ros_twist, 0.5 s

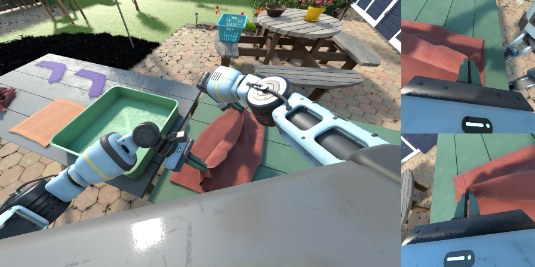R 586 -303 877, -32 -76 -57, -84 51 -20, 6. L 331 -57 899, -42 -71 -57, -82 56 -10, 4. Base. Head -12 55. Camera 167 -15 1338, 56 -12 -82, -21 -98 0

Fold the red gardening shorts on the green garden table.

right_twist: {linear: {x: 0.027, y: 0.044, z: -0.029}, angular: {x: -0.03, y: -0.31, z: 0.04}}
right_gripper: {position: 0.007}
left_twist: {linear: {x: 0.023, y: 0.039, z: -0.046}, angular: {x: 0.03, y: -0.02, z: 0.00}}
left_gripper: {position: 0.000}
cmd_vel: {linear: {x: 0.000, y: 0.000}, angular: {z: 0.000}}
head: {pan: 0.00, tilt: 0.00}
